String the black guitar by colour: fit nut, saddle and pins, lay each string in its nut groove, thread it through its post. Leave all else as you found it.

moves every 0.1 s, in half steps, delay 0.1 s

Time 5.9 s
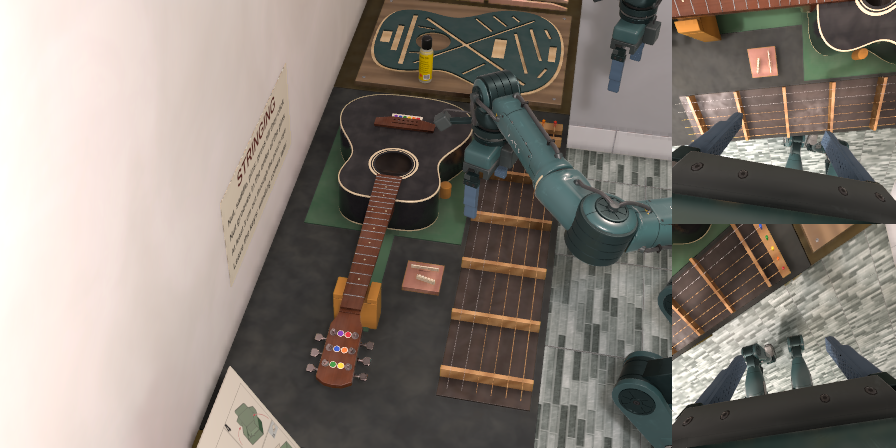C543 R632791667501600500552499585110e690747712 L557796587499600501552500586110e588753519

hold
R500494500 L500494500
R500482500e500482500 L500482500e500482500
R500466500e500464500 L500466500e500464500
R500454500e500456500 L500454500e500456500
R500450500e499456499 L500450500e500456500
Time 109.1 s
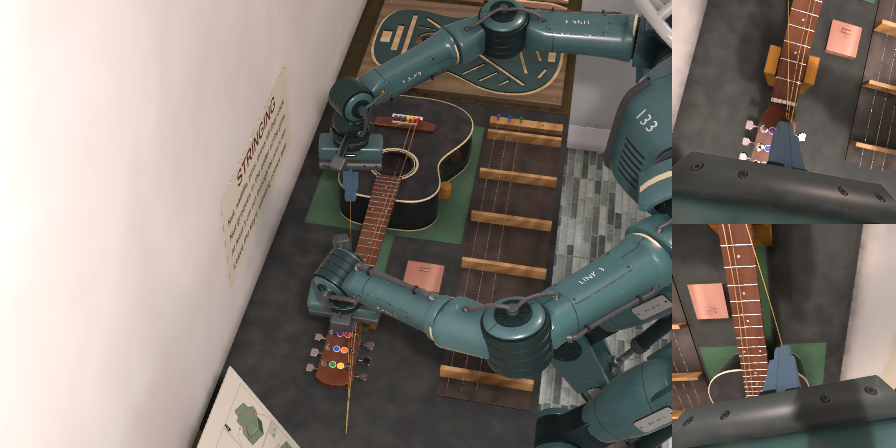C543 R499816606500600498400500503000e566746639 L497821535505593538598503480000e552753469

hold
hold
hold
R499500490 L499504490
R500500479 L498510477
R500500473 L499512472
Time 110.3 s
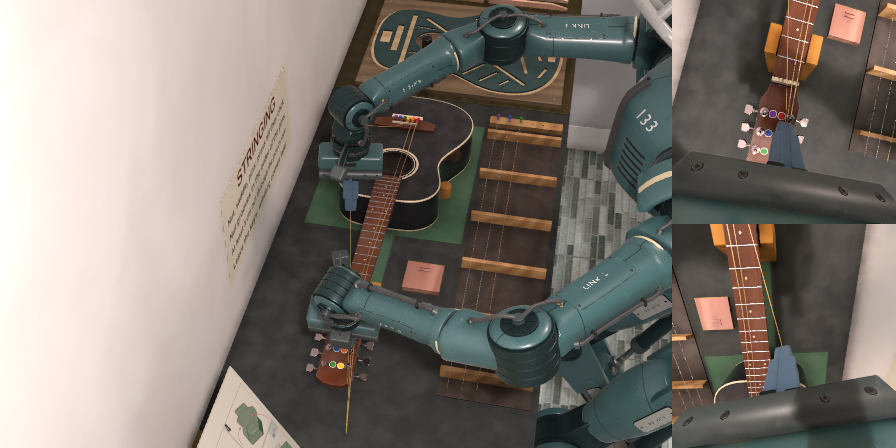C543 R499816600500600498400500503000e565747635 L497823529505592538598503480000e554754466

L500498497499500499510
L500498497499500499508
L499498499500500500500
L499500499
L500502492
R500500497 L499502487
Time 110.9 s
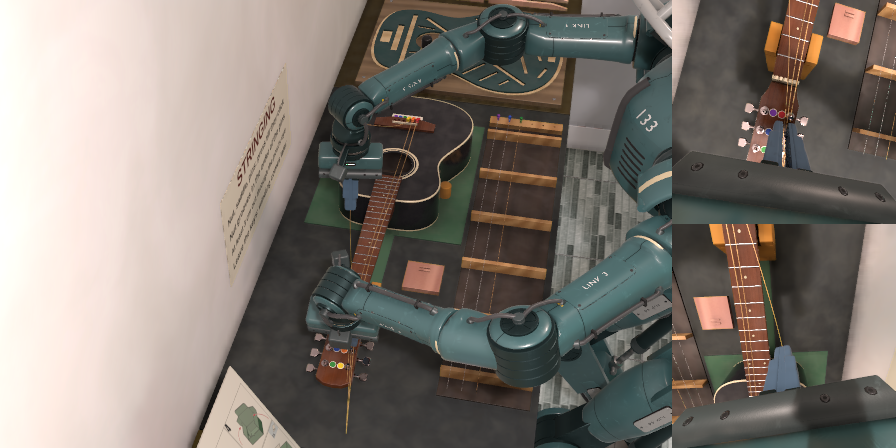C543 R499816600500600498400500503000e565747635 L497823529505593537598502480006e554754466

R505502487500502500500 L499492487
R508504476497506500500 L499482493499500501534
R512504465494508500500 L498476507490500501500
R513506458493508501500 L498476521480502502500
R515510454486510502500 L499476531474504504500e473468536
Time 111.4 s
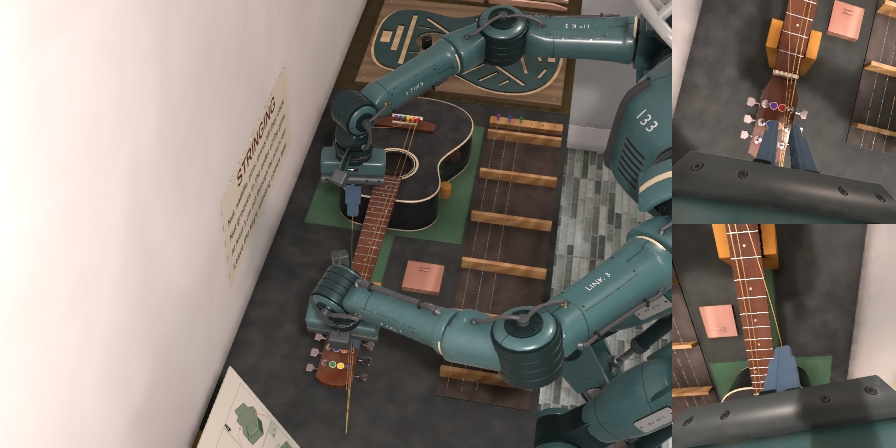C543 R501817596500600496400500507000e565747634 L496820527505594535598502480021e554753465

R515512454479514503500 L500476535470502506500
R516512455476516503500 L498474537469502504500
R515512457476516503500 L498476537469504504500
R512512462479512503500 L497482530474502504500
R508508471484508503500 L496486520483500505500
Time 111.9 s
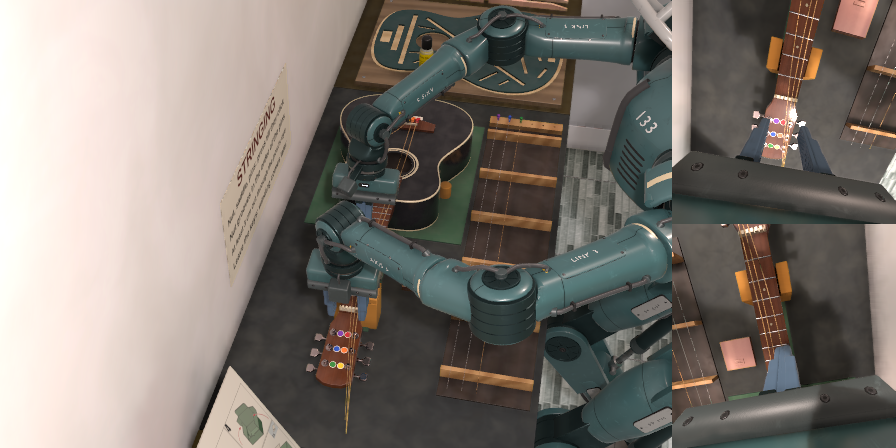C543 R505820583495598478402499520000e566750639 L496813536502600508597500477040e546745478

R505504485493506501500 L498492510
R503502494497502500500
L500500500500500500500
R500500500
hold
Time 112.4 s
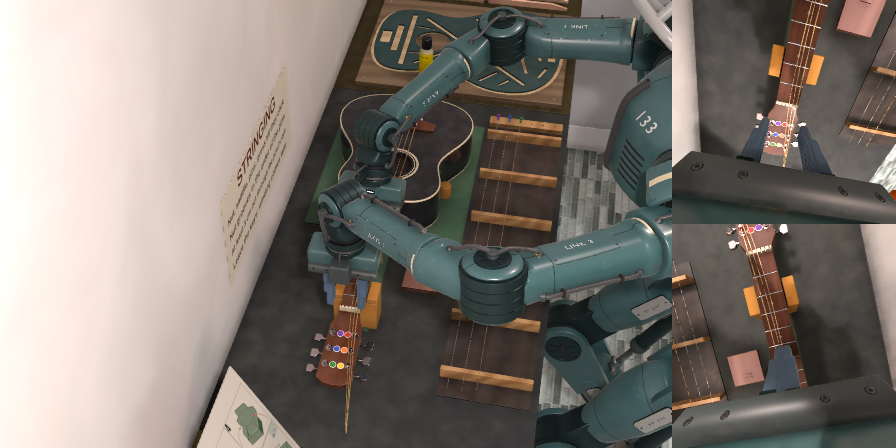C543 R506821579493596472403500524000e567752641 L496811539500600500597501477040e545743482

hold
R500498500500500500510 L511500498500500500476
R500496500500500500508 L526502496
R499496499 L544500492
R499498496 L559500490
R499496490 L567500490e520490460
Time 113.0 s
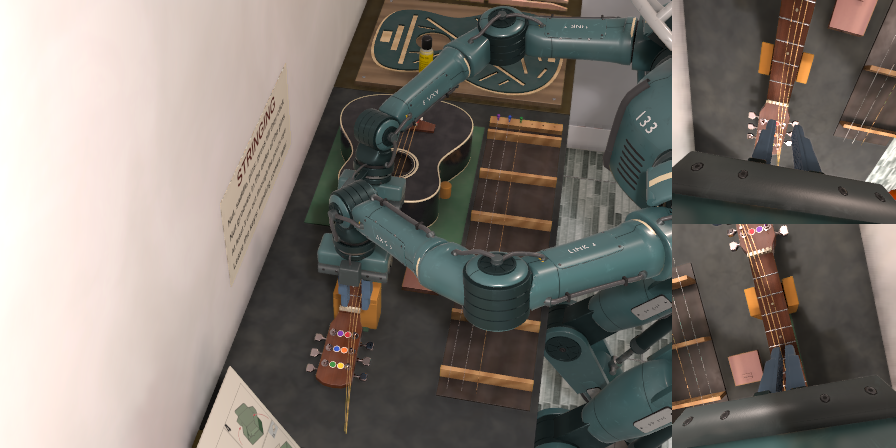C543 R506820579493596471403500524006e566752641 L501812538499600500597501477019e546743479

R498492489 L568500489500500497500e520490463
R499484499 L570500488e520494466
R504478513500500500514 L570500488
R515468535 L571500489
R528462555501500499500 L568504489
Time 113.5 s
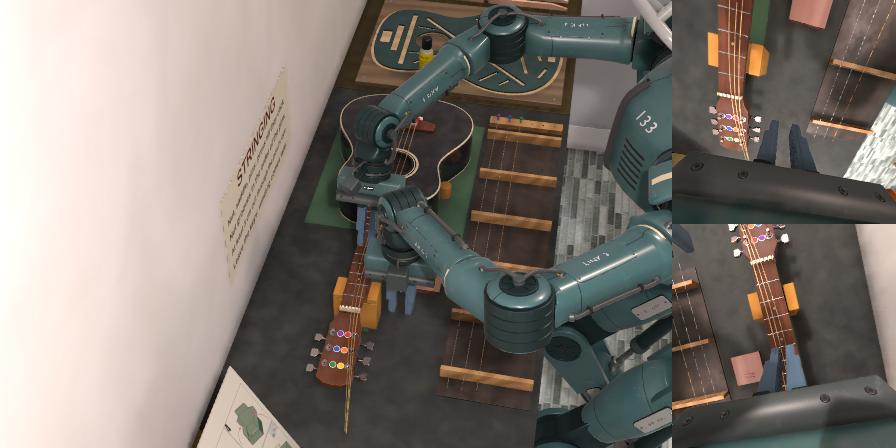C543 R506818578493596472403500524008e566750642 L518812535500600500597500477016e552741468

R545472573504500499500 L568510489
R557488583506500497500e537468582 L567518488
R565498587507500496500e544474581 L563528489e514508482
R567500585509500498500 L557538491e509510489
R567502585509498498500 L548546494e505516493
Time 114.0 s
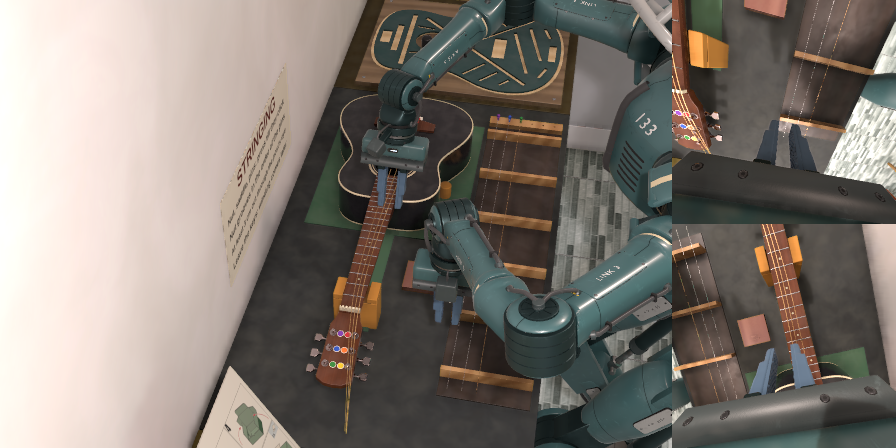C543 R519811598494597476403500524020e575742662 L538816532500600500597500477016e557743461

R568504587507498496500 L543554494e505522493
R565502587507500496500 L539554492
R565502587509500498500 L537552493
R565500587510500496500 L529540496
R567502585509500498500 L519526497
